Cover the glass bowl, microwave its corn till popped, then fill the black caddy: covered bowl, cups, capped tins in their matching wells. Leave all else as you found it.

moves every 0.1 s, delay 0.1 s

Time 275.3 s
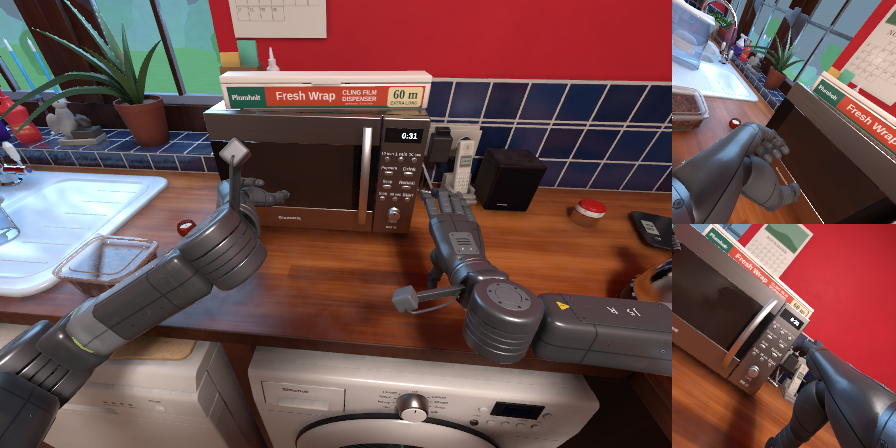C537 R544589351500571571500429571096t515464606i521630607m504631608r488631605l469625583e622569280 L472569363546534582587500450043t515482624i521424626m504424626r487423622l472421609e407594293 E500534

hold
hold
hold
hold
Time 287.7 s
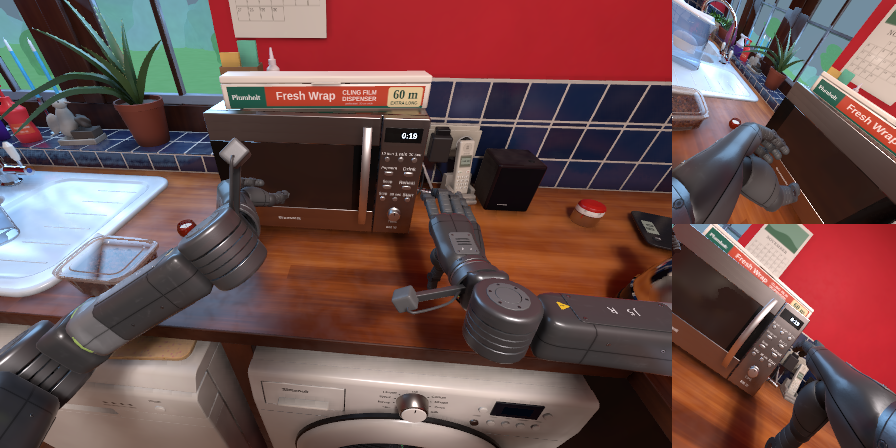C537 R544589351500571571500429571096t515464606i521630607m504631608r488631605l469625583e622569280 L472569363546534582587500450043t515482624i521424626m504424626r487423622l472421609e407594293 E500534

hold
hold
hold
hold
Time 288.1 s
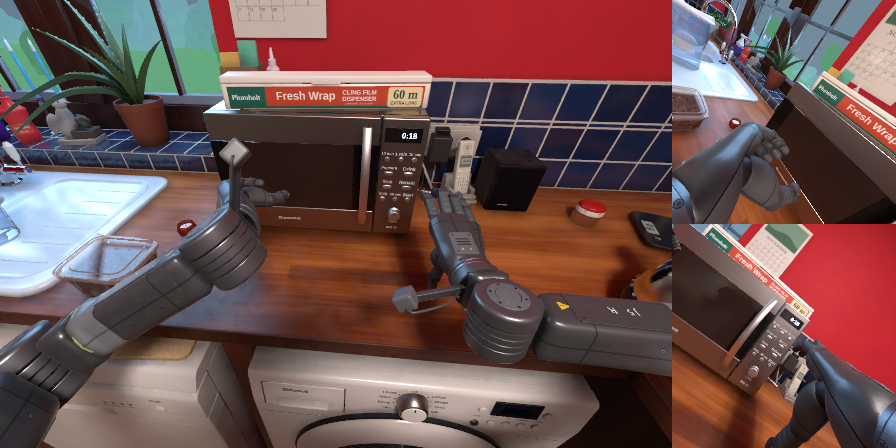C537 R544589351500571571500429571096t515464606i521630607m504631608r488631605l469625583e622569280 L472569363546534582587500450043t515482624i521424626m504424626r487423622l472421609e407594293 E500534

hold
hold
hold
hold
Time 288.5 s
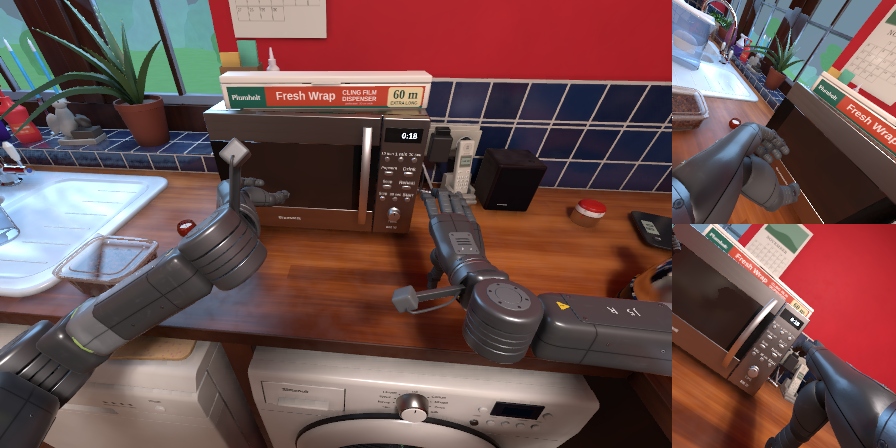C537 R544589351500571571500429571096t515464606i521630607m504631608r488631605l469625583e622569280 L472569363546534582587500450043t515482624i521424626m504424626r487423622l472421609e407594293 E500534

hold
hold
hold
hold
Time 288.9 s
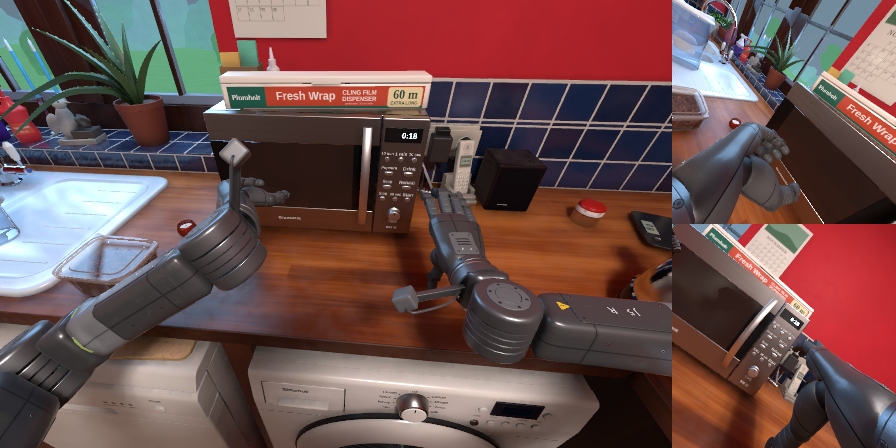C537 R544589351500571571500429571096t515464606i521630607m504631608r488631605l469625583e622569280 L472569363546534582587500450043t515482624i521424626m504424626r487423622l472421609e407594293 E500534

hold
hold
hold
hold
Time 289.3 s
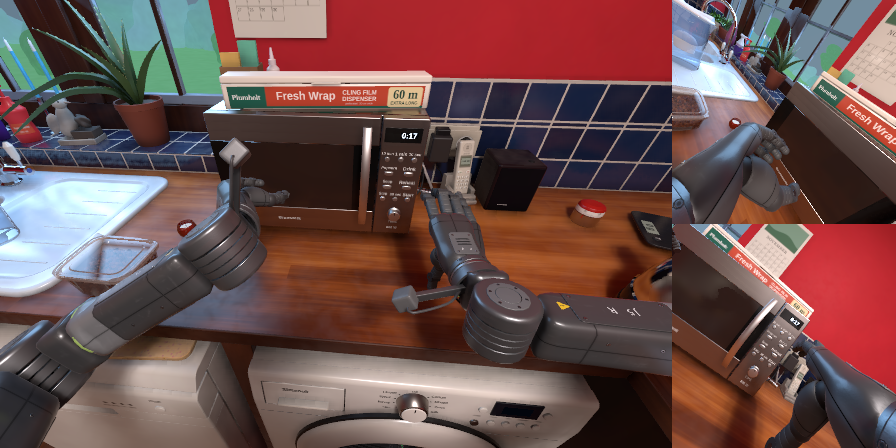C537 R544589351500571571500429571096t515464606i521630607m504631608r488631605l469625583e622569280 L472569363546534582587500450043t515482624i521424626m504424626r487423622l472421609e407594293 E500534

hold
hold
hold
hold
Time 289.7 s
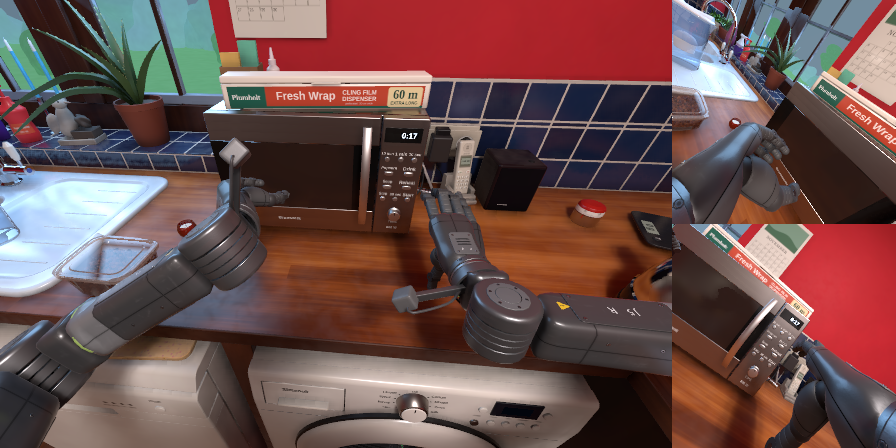C537 R544589351500571571500429571096t515464606i521630607m504631608r488631605l469625583e622569280 L472569363546534582587500450043t515482624i521424626m504424626r487423622l472421609e407594293 E500534

hold
hold
hold
hold
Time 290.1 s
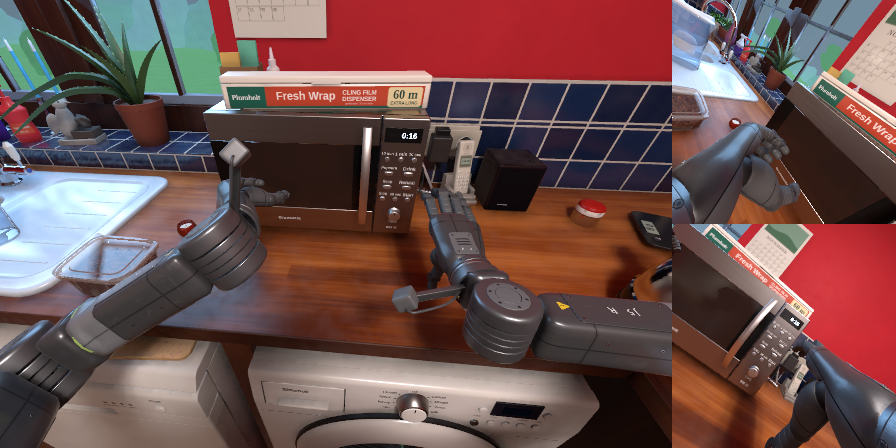C537 R544589351500571571500429571096t515464606i521630607m504631608r488631605l469625583e622569280 L472569363546534582587500450043t515482624i521424626m504424626r487423622l472421609e407594293 E500534

hold
hold
hold
hold
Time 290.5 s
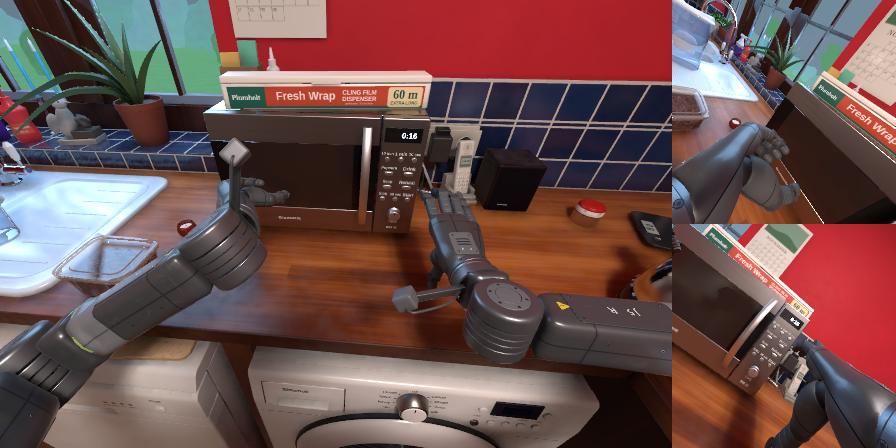C537 R544589351500571571500429571096t515464606i521630607m504631608r488631605l469625583e622569280 L472569363546534582587500450043t515482624i521424626m504424626r487423622l472421609e407594293 E500534

hold
hold
hold
hold
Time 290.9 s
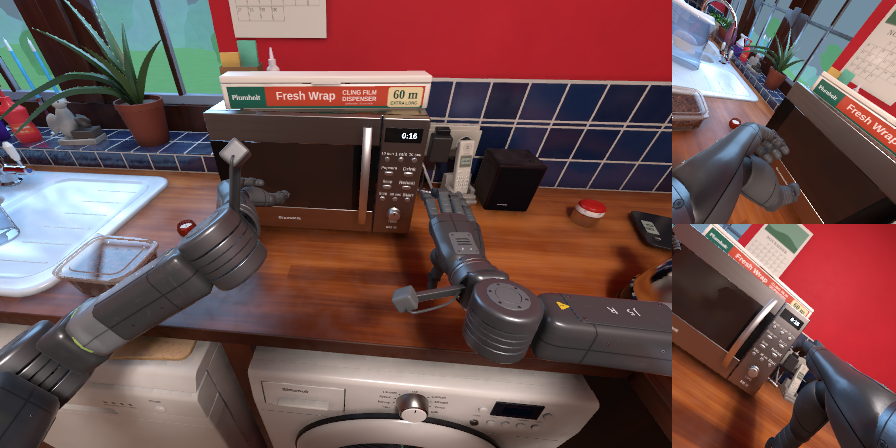C537 R544589351500571571500429571096t515464606i521630607m504631608r488631605l469625583e622569280 L472569363546534582587500450043t515482624i521424626m504424626r487423622l472421609e407594293 E500534

hold
hold
hold
hold
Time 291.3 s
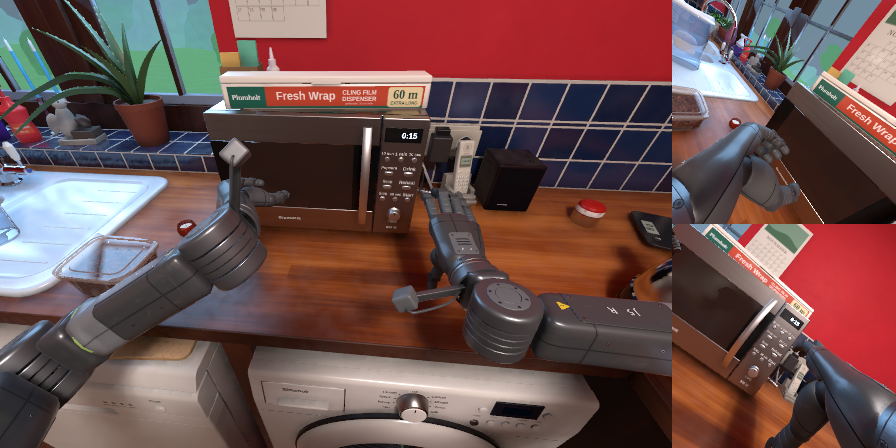C537 R544589351500571571500429571096t515464606i521630607m504631608r488631605l469625583e622569280 L472569363546534582587500450043t515482624i521424626m504424626r487423622l472421609e407594293 E500534

hold
hold
hold
hold
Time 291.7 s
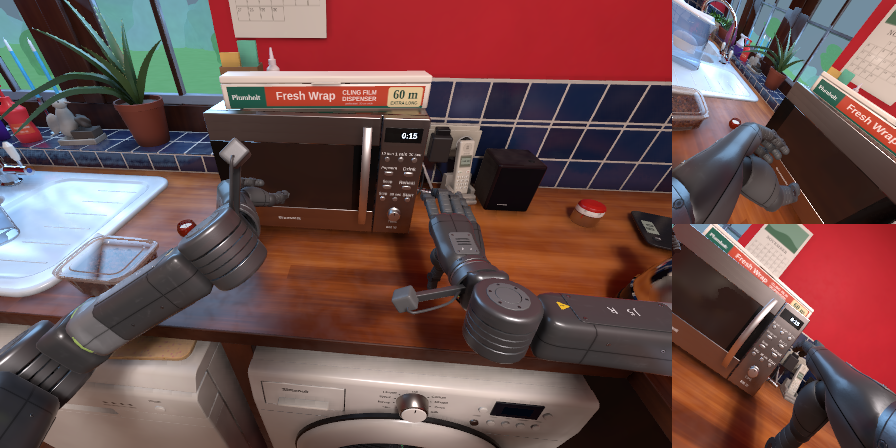C537 R544589351500571571500429571096t515464606i521630607m504631608r488631605l469625583e622569280 L472569363546534582587500450043t515482624i521424626m504424626r487423622l472421609e407594293 E500534

hold
hold
hold
hold
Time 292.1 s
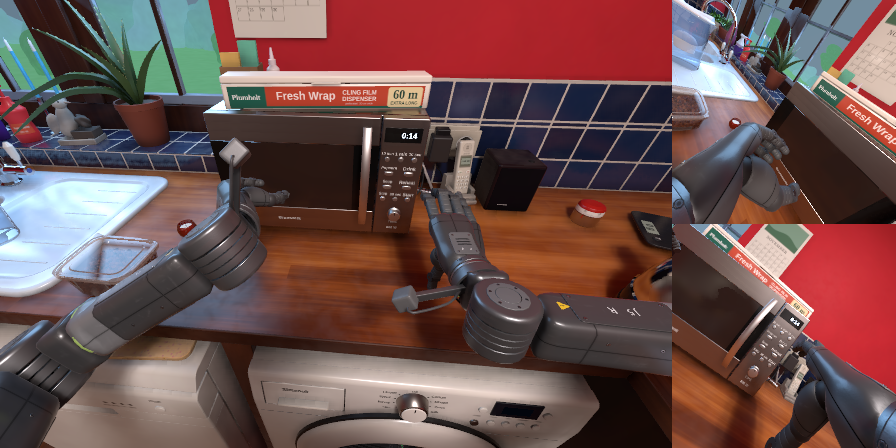C537 R544589351500571571500429571096t515464606i521630607m504631608r488631605l469625583e622569280 L472569363546534582587500450043t515482624i521424626m504424626r487423622l472421609e407594293 E500534

hold
hold
hold
hold
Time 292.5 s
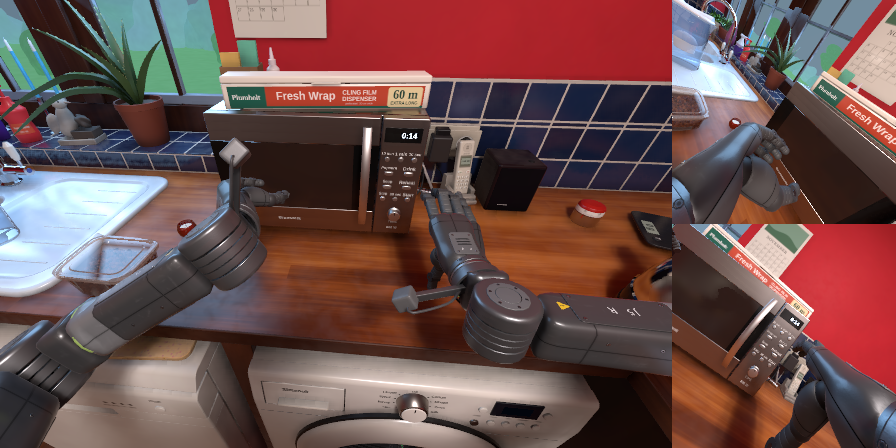C537 R544589351500571571500429571096t515464606i521630607m504631608r488631605l469625583e622569280 L472569363546534582587500450043t515482624i521424626m504424626r487423622l472421609e407594293 E500534

hold
hold
hold
hold
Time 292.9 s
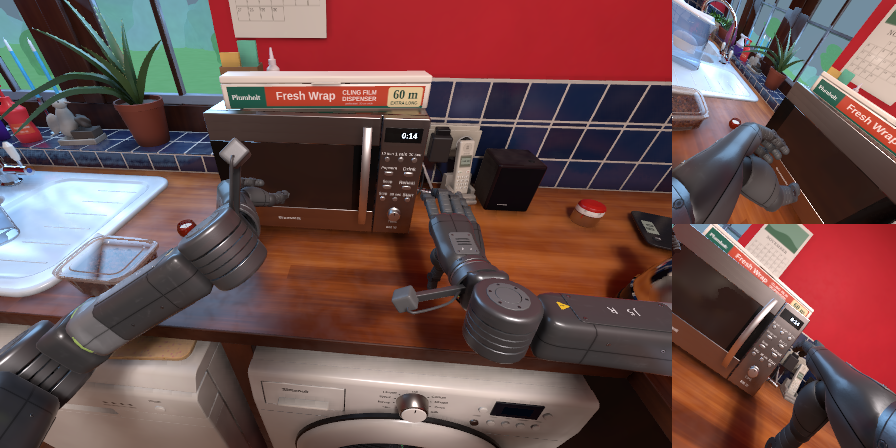C537 R544589351500571571500429571096t515464606i521630607m504631608r488631605l469625583e622569280 L472569363546534582587500450043t515482624i521424626m504424626r487423622l472421609e407594293 E500534

hold
hold
hold
hold
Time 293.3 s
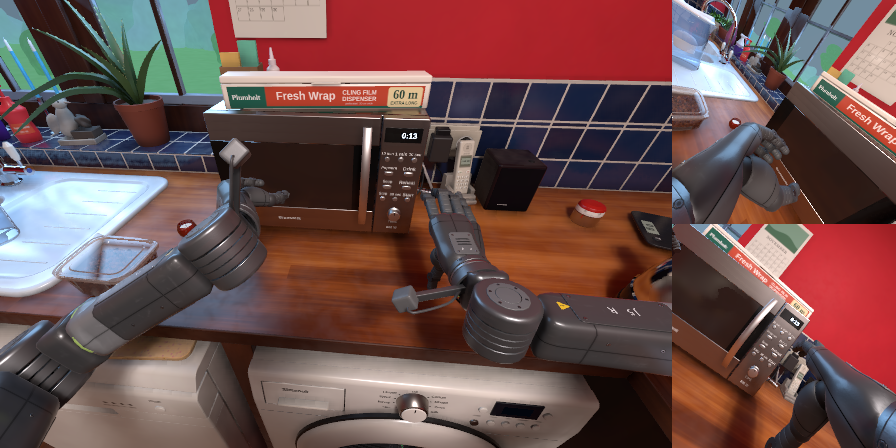C537 R544589351500571571500429571096t515464606i521630607m504631608r488631605l469625583e622569280 L472569363546534582587500450043t515482624i521424626m504424626r487423622l472421609e407594293 E500534

hold
hold
hold
hold
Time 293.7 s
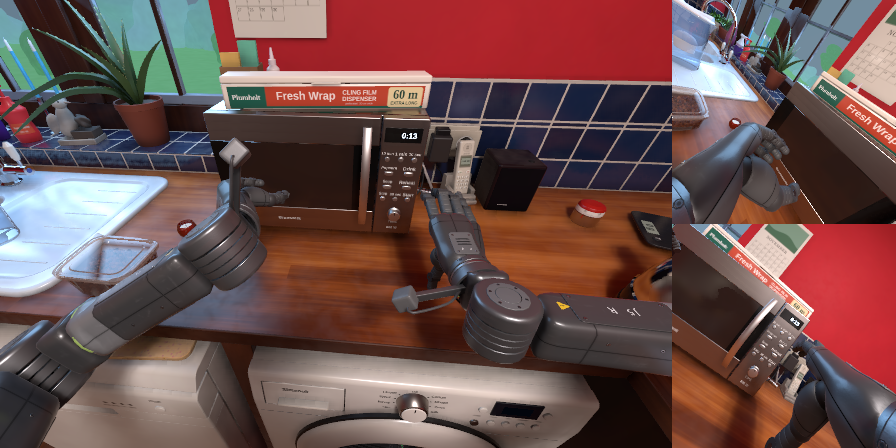C537 R544589351500571571500429571096t515464606i521630607m504631608r488631605l469625583e622569280 L472569363546534582587500450043t515482624i521424626m504424626r487423622l472421609e407594293 E500534

hold
hold
hold
hold
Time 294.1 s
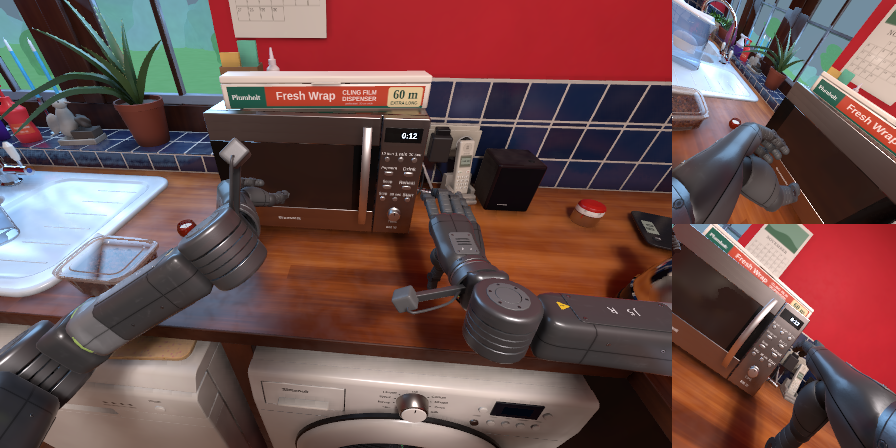C537 R544589351500571571500429571096t515464606i521630607m504631608r488631605l469625583e622569280 L472569363546534582587500450043t515482624i521424626m504424626r487423622l472421609e407594293 E500534

hold
hold
hold
hold
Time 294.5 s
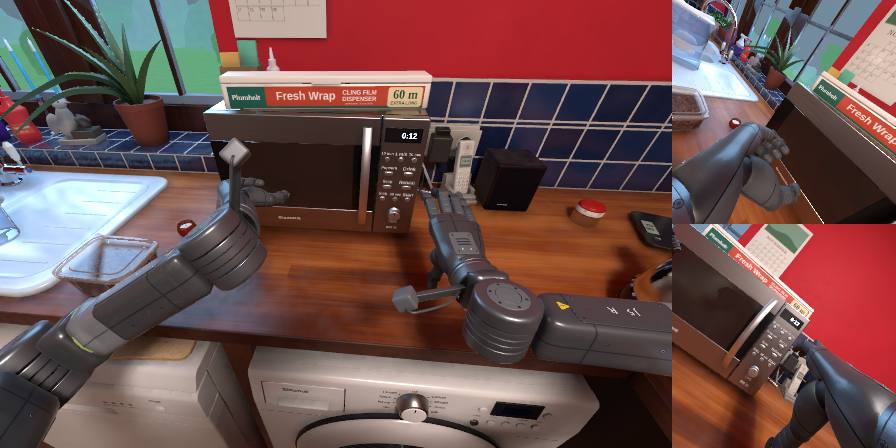C537 R544589351500571571500429571096t515464606i521630607m504631608r488631605l469625583e622569280 L472569363546534582587500450043t515482624i521424626m504424626r487423622l472421609e407594293 E500534

hold
hold
hold
hold
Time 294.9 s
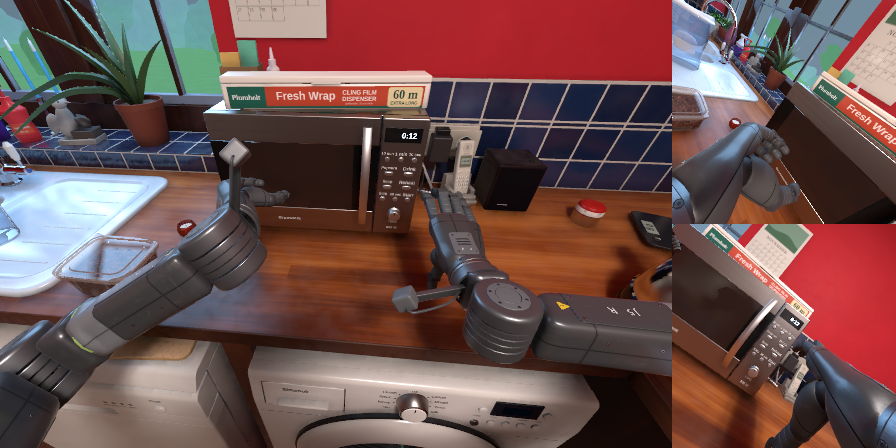C537 R544589351500571571500429571096t515464606i521630607m504631608r488631605l469625583e622569280 L472569363546534582587500450043t515482624i521424626m504424626r487423622l472421609e407594293 E500534

hold
hold
hold
hold
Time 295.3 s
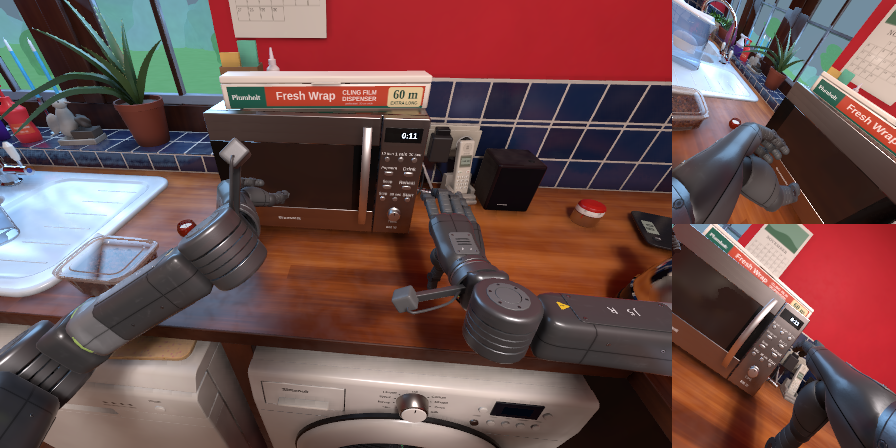C537 R544589351500571571500429571096t515464606i521630607m504631608r488631605l469625583e622569280 L472569363546534582587500450043t515482624i521424626m504424626r487423622l472421609e407594293 E500534

hold
hold
hold
hold
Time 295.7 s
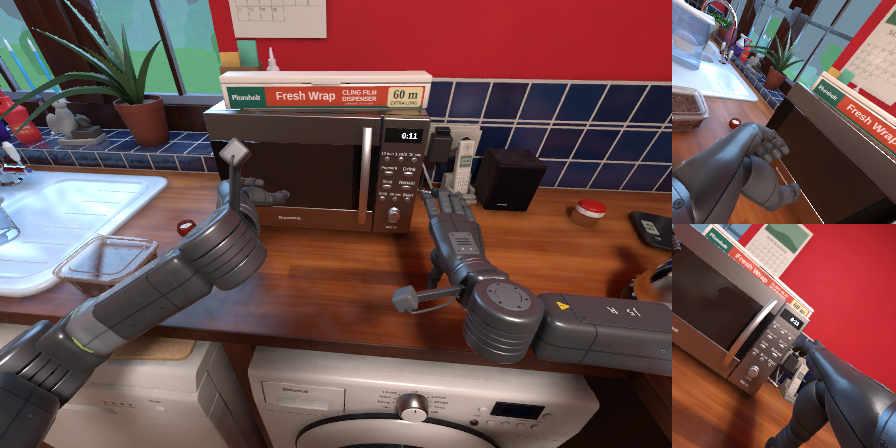C537 R544589351500571571500429571096t515464606i521630607m504631608r488631605l469625583e622569280 L472569363546534582587500450043t515482624i521424626m504424626r487423622l472421609e407594293 E500534

hold
hold
hold
hold
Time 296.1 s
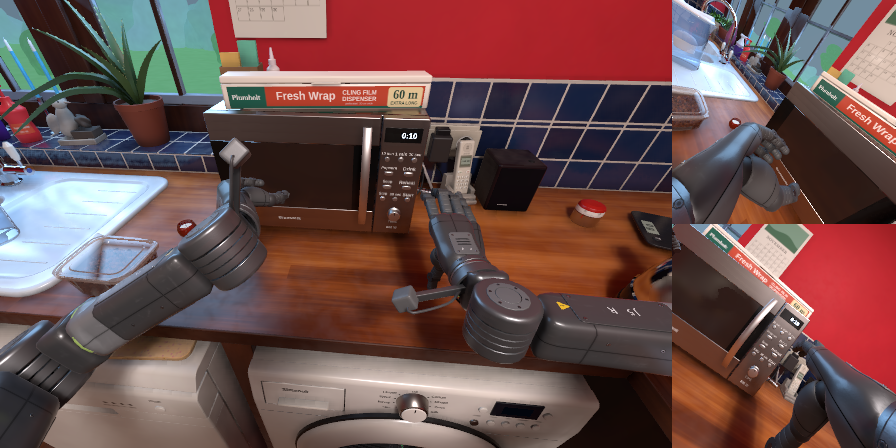C537 R544589351500571571500429571096t515464606i521630607m504631608r488631605l469625583e622569280 L472569363546534582587500450043t515482624i521424626m504424626r487423622l472421609e407594293 E500534

hold
hold
hold
hold
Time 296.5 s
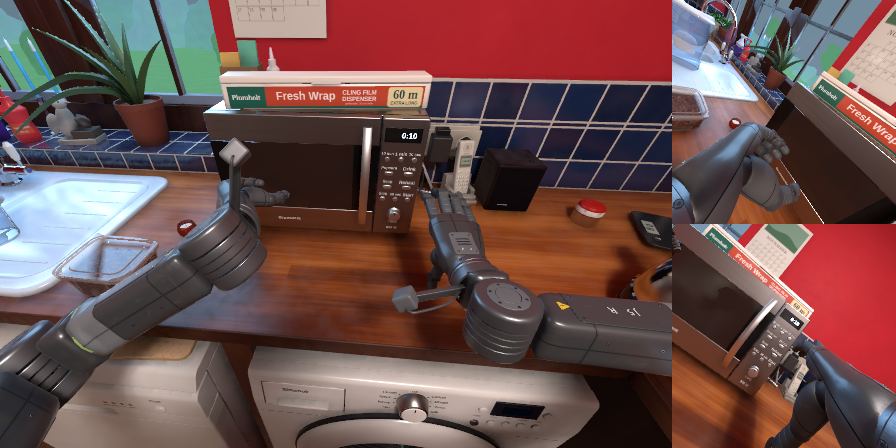C537 R544589351500571571500429571096t515464606i521630607m504631608r488631605l469625583e622569280 L472569363546534582587500450043t515482624i521424626m504424626r487423622l472421609e407594293 E500534

hold
hold
hold
hold
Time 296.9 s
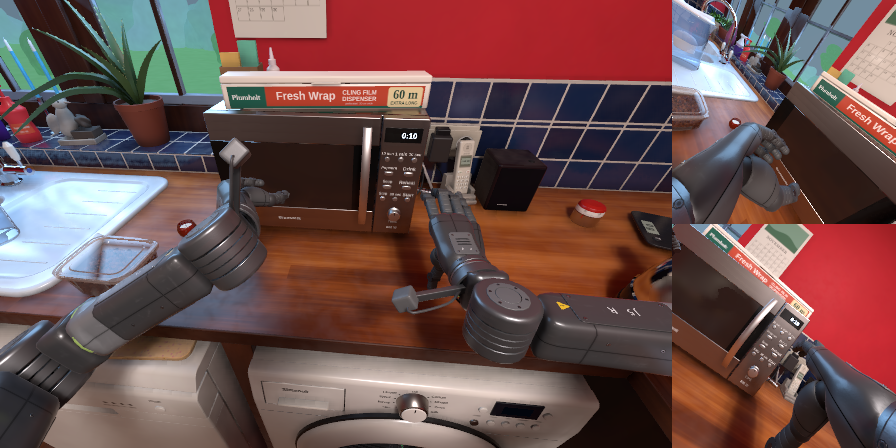C537 R544589351500571571500429571096t515464606i521630607m504631608r488631605l469625583e622569280 L472569363546534582587500450043t515482624i521424626m504424626r487423622l472421609e407594293 E500534

hold
hold
hold
hold
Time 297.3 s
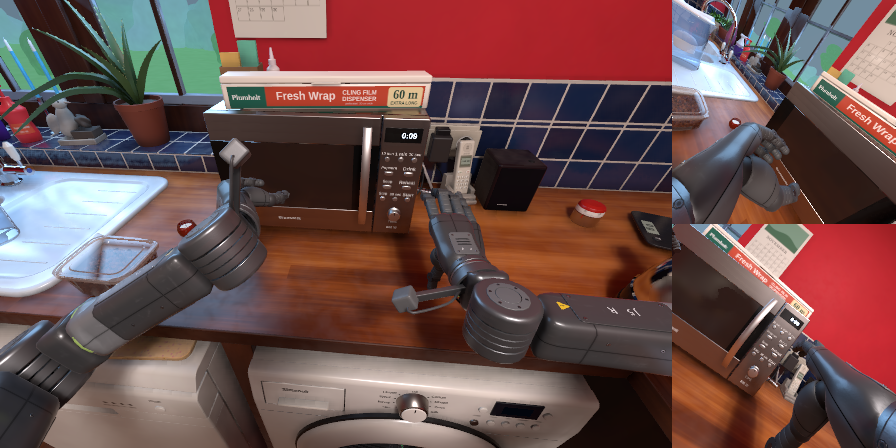C537 R544589351500571571500429571096t515464606i521630607m504631608r488631605l469625583e622569280 L472569363546534582587500450043t515482624i521424626m504424626r487423622l472421609e407594293 E500534

hold
hold
hold
hold
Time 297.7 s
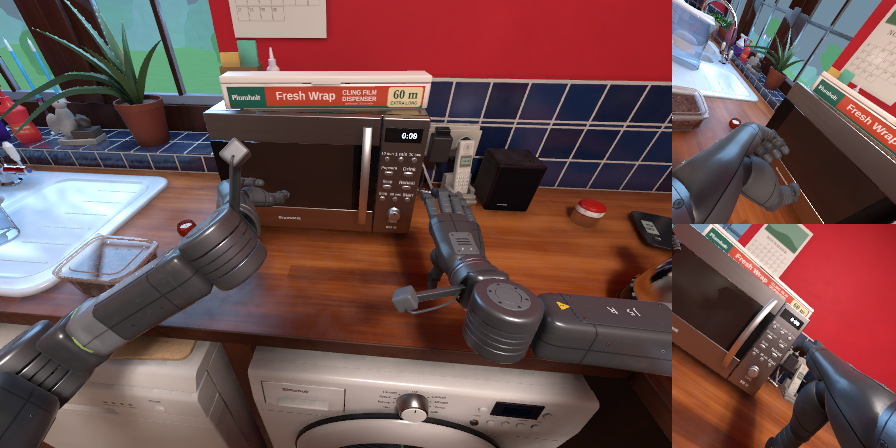C537 R544589351500571571500429571096t515464606i521630607m504631608r488631605l469625583e622569280 L472569363546534582587500450043t515482624i521424626m504424626r487423622l472421609e407594293 E500534

hold
hold
hold
hold
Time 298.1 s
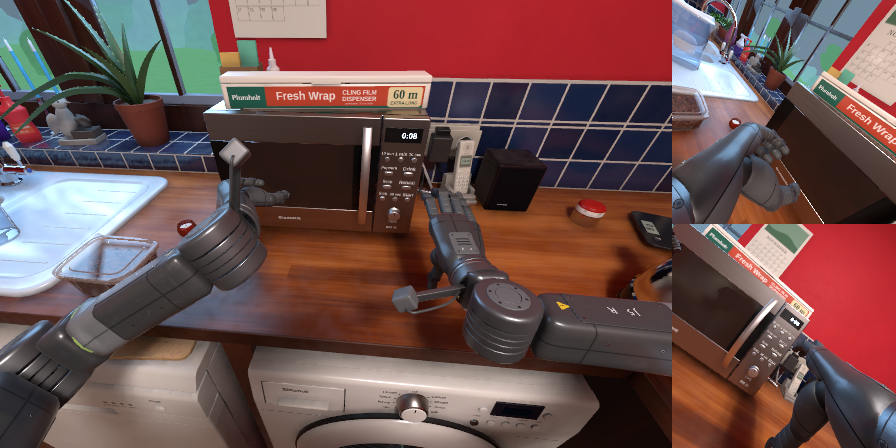C537 R544589351500571571500429571096t515464606i521630607m504631608r488631605l469625583e622569280 L472569363546534582587500450043t515482624i521424626m504424626r487423622l472421609e407594293 E500534

hold
hold
hold
hold
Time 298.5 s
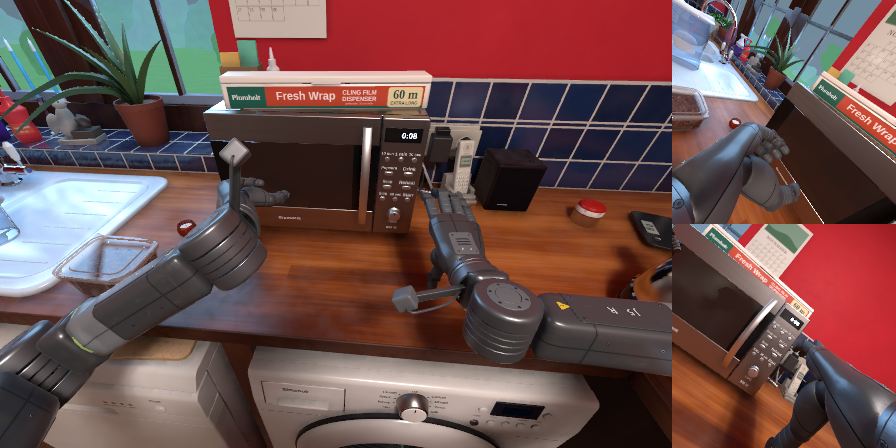C537 R544589351500571571500429571096t515464606i521630607m504631608r488631605l469625583e622569280 L472569363546534582587500450043t515482624i521424626m504424626r487423622l472421609e407594293 E500534

hold
hold
hold
hold
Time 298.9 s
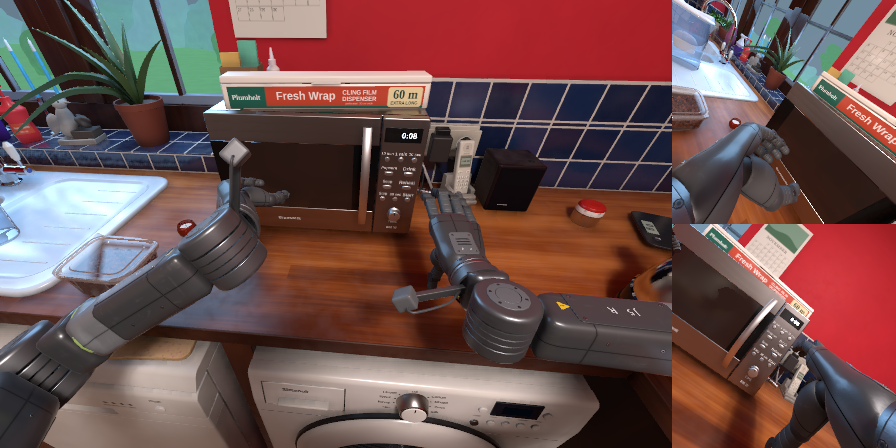C537 R544589351500571571500429571096t515464606i521630607m504631608r488631605l469625583e622569280 L472569363546534582587500450043t515482624i521424626m504424626r487423622l472421609e407594293 E500534

hold
hold
hold
hold
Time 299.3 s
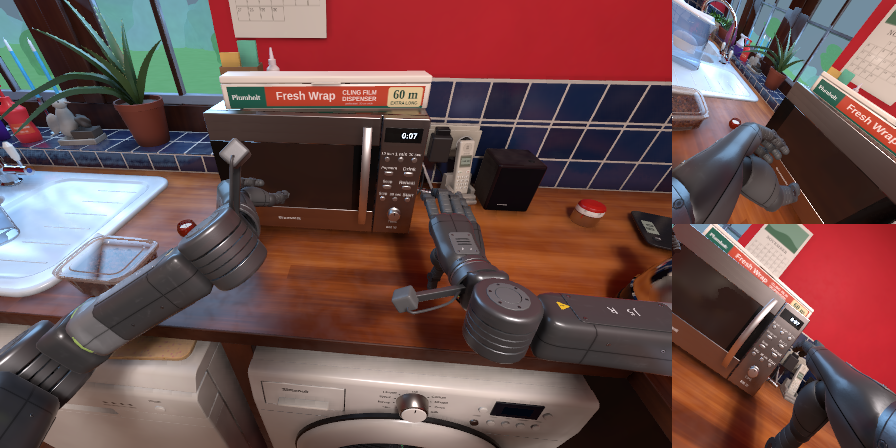C537 R544589351500571571500429571096t515464606i521630607m504631608r488631605l469625583e622569280 L472569363546534582587500450043t515482624i521424626m504424626r487423622l472421609e407594293 E500534

hold
hold
hold
hold
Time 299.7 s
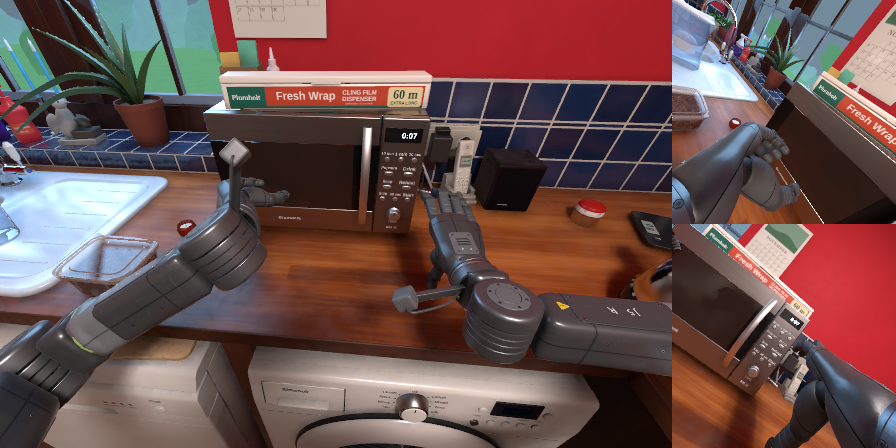C537 R544589351500571571500429571096t515464606i521630607m504631608r488631605l469625583e622569280 L472569363546534582587500450043t515482624i521424626m504424626r487423622l472421609e407594293 E500534

hold
hold
hold
hold
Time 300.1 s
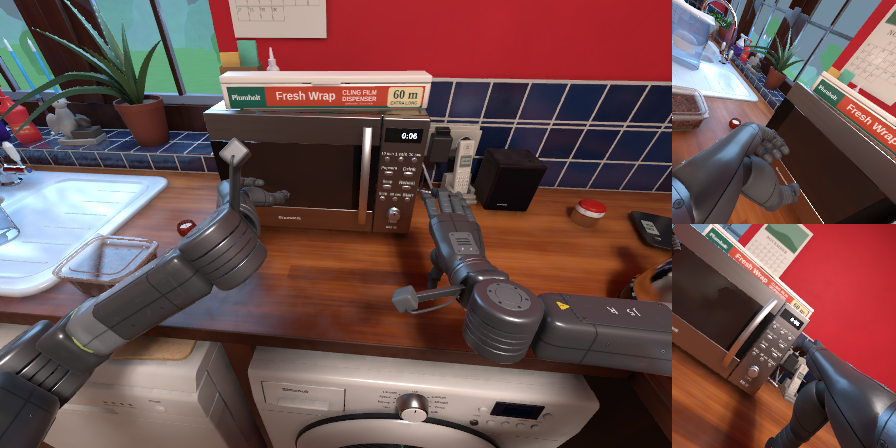C537 R544589351500571571500429571096t515464606i521630607m504631608r488631605l469625583e622569280 L472569363546534582587500450043t515482624i521424626m504424626r487423622l472421609e407594293 E500534

hold
hold
hold
hold
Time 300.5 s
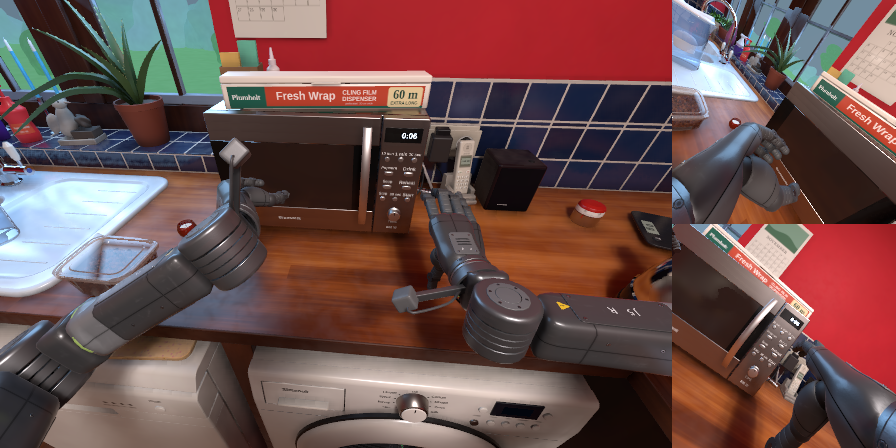C537 R544589351500571571500429571096t515464606i521630607m504631608r488631605l469625583e622569280 L472569363546534582587500450043t515482624i521424626m504424626r487423622l472421609e407594293 E500534

hold
hold
hold
hold
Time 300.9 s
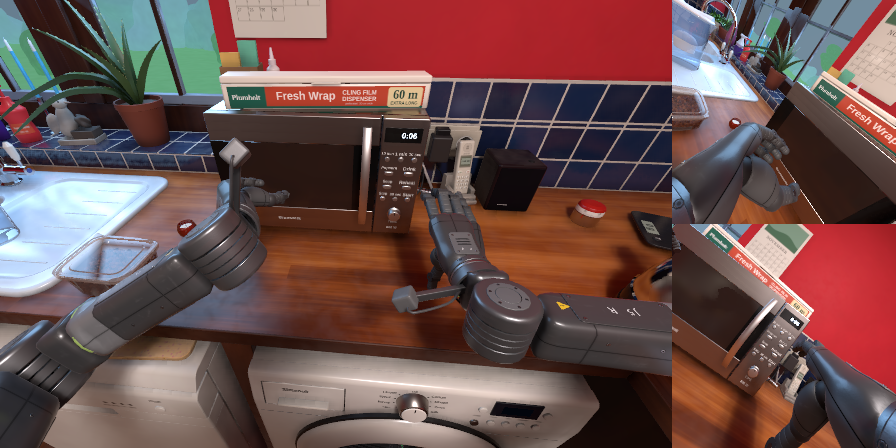C537 R544589351500571571500429571096t515464606i521630607m504631608r488631605l469625583e622569280 L472569363546534582587500450043t515482624i521424626m504424626r487423622l472421609e407594293 E500534

hold
hold
hold
hold
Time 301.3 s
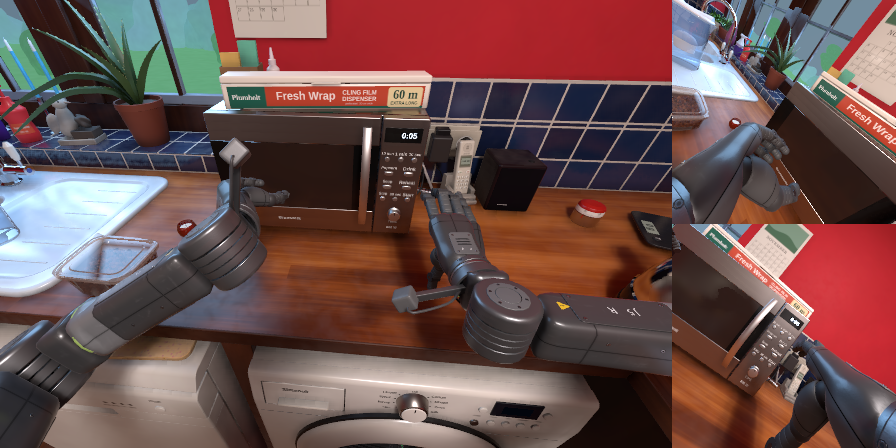C537 R544589351500571571500429571096t515464606i521630607m504631608r488631605l469625583e622569280 L472569363546534582587500450043t515482624i521424626m504424626r487423622l472421609e407594293 E500534

hold
hold
hold
hold
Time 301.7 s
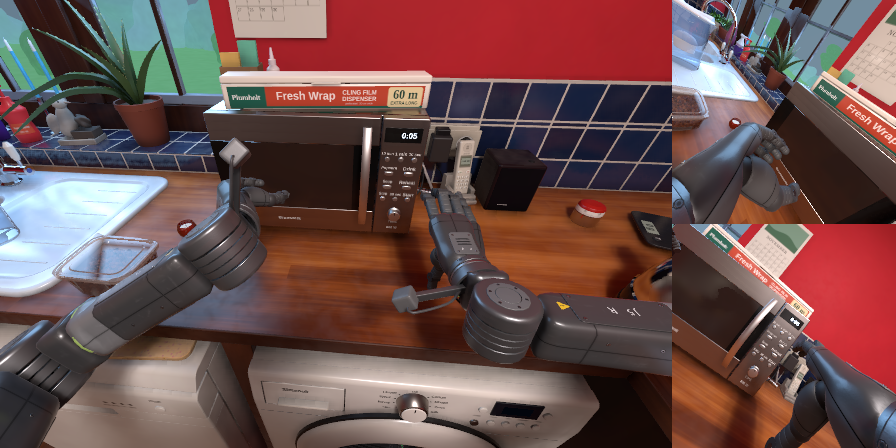C537 R544589351500571571500429571096t515464606i521630607m504631608r488631605l469625583e622569280 L472569363546534582587500450043t515482624i521424626m504424626r487423622l472421609e407594293 E500534

hold
hold
hold
hold
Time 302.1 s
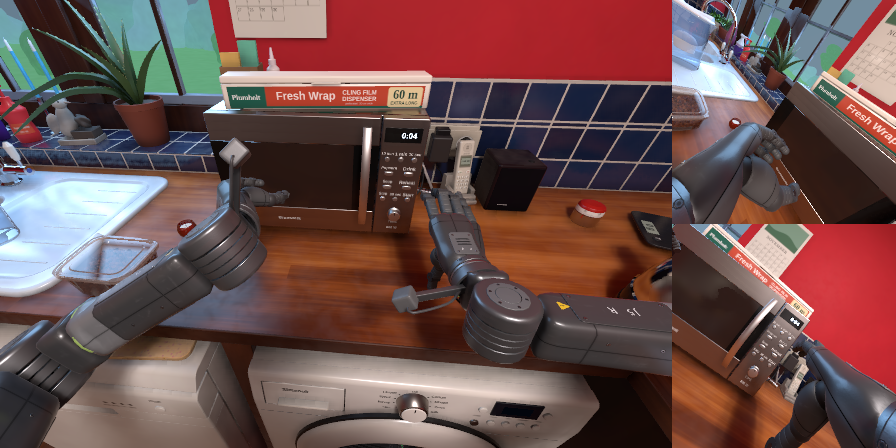C537 R544589351500571571500429571096t515464606i521630607m504631608r488631605l469625583e622569280 L472569363546534582587500450043t515482624i521424626m504424626r487423622l472421609e407594293 E500534

hold
hold
hold
hold
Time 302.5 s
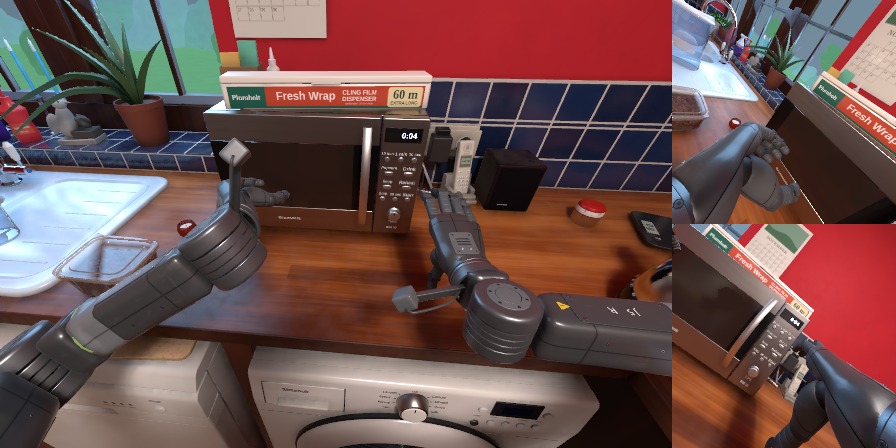C537 R544589351500571571500429571096t515464606i521630607m504631608r488631605l469625583e622569280 L472569363546534582587500450043t515482624i521424626m504424626r487423622l472421609e407594293 E500534

hold
hold
hold
hold
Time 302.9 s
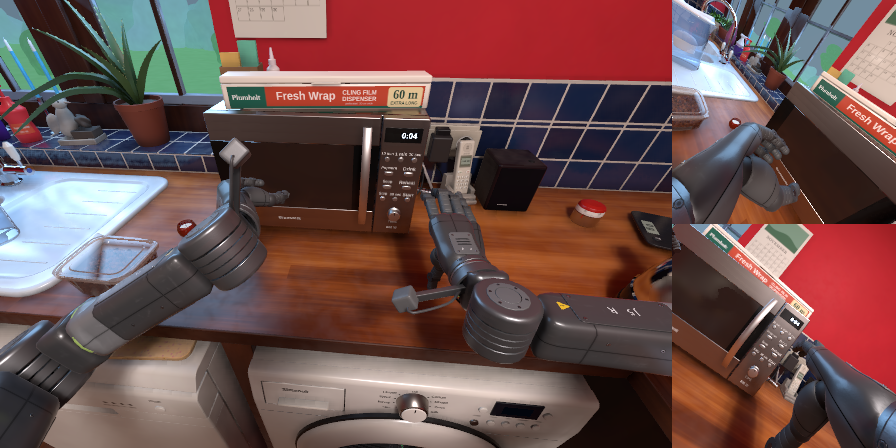C537 R544589351500571571500429571096t515464606i521630607m504631608r488631605l469625583e622569280 L472569363546534582587500450043t515482624i521424626m504424626r487423622l472421609e407594293 E500534

hold
hold
hold
hold
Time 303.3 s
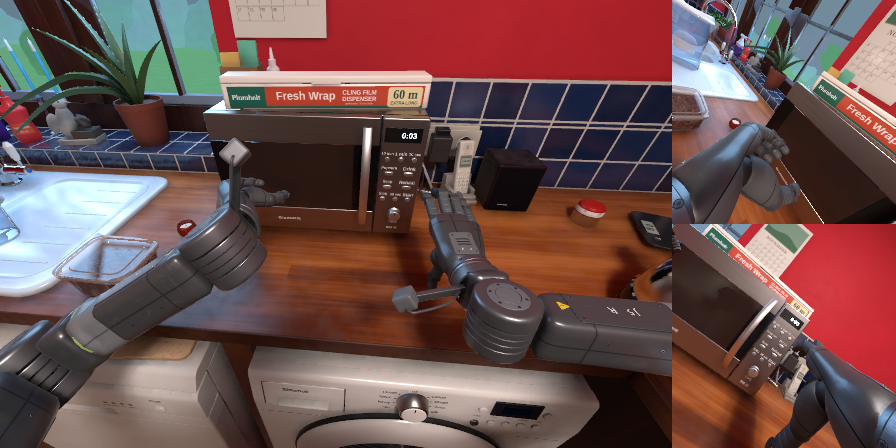C537 R544589351500571571500429571096t515464606i521630607m504631608r488631605l469625583e622569280 L472569363546534582587500450043t515482624i521424626m504424626r487423622l472421609e407594293 E500534

hold
hold
hold
hold
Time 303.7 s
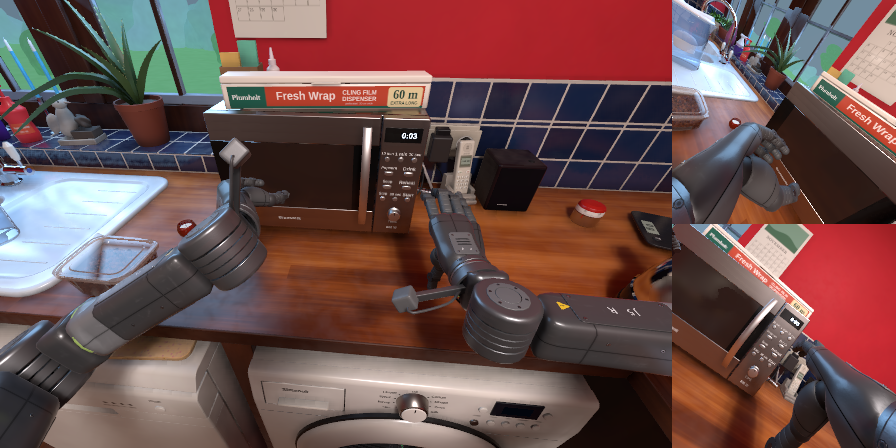C537 R544589351500571571500429571096t515464606i521630607m504631608r488631605l469625583e622569280 L472569363546534582587500450043t515482624i521424626m504424626r487423622l472421609e407594293 E500534

hold
hold
hold
hold
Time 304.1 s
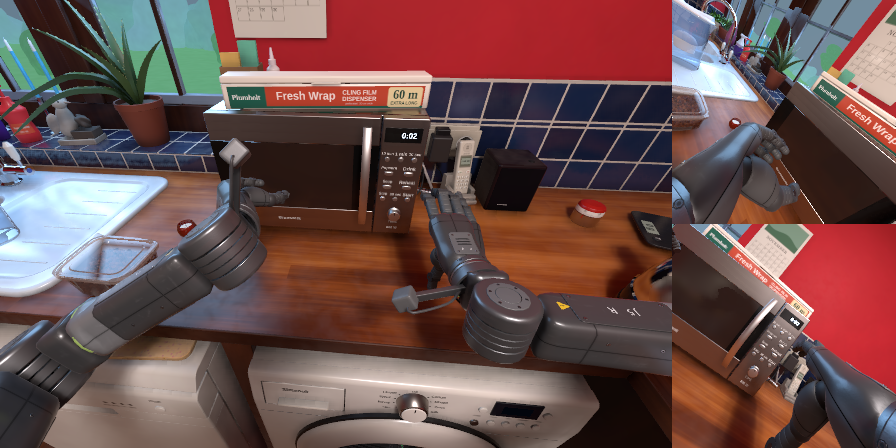C537 R544589351500571571500429571096t515464606i521630607m504631608r488631605l469625583e622569280 L472569363546534582587500450043t515482624i521424626m504424626r487423622l472421609e407594293 E500534

hold
hold
hold
hold
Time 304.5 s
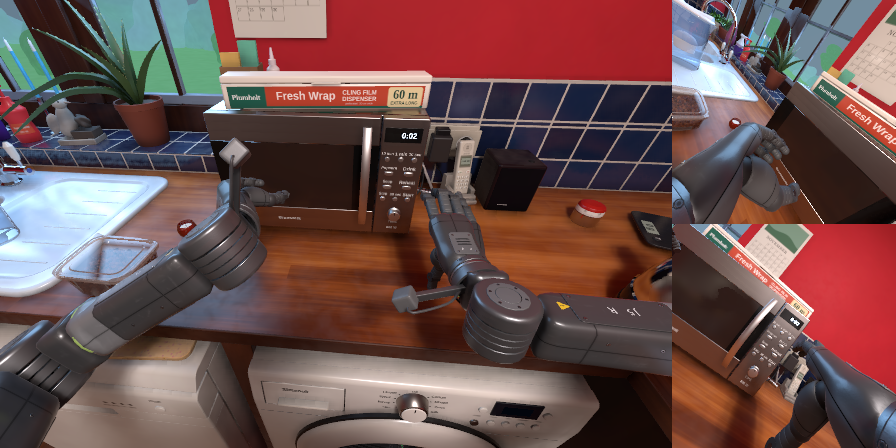C537 R544589351500571571500429571096t515464606i521630607m504631608r488631605l469625583e622569280 L472569363546534582587500450043t515482624i521424626m504424626r487423622l472421609e407594293 E500534

hold
hold
hold
hold
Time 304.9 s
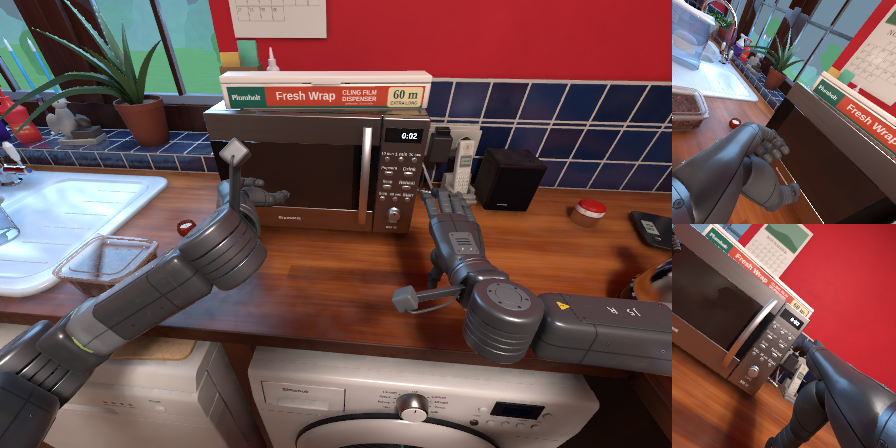C537 R544589351500571571500429571096t515464606i521630607m504631608r488631605l469625583e622569280 L472569363546534582587500450043t515482624i521424626m504424626r487423622l472421609e407594293 E500534

hold
hold
hold
hold
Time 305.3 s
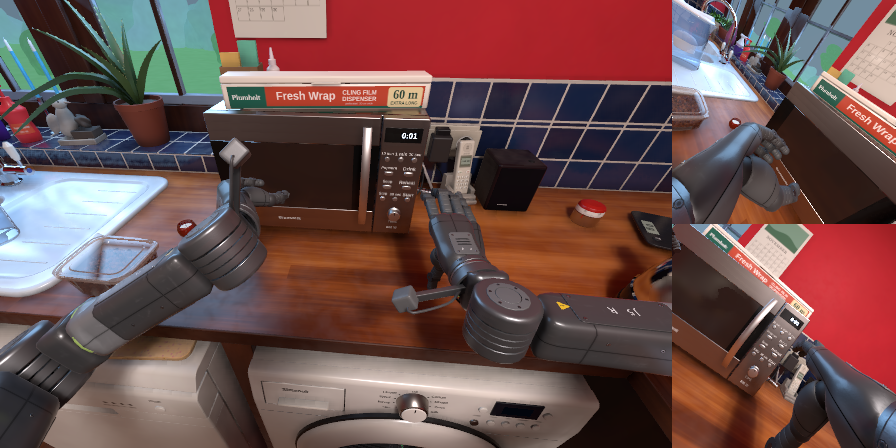C537 R544589351500571571500429571096t515464606i521630607m504631608r488631605l469625583e622569280 L472569363546534582587500450043t515482624i521424626m504424626r487423622l472421609e407594293 E500534

hold
hold
hold
hold
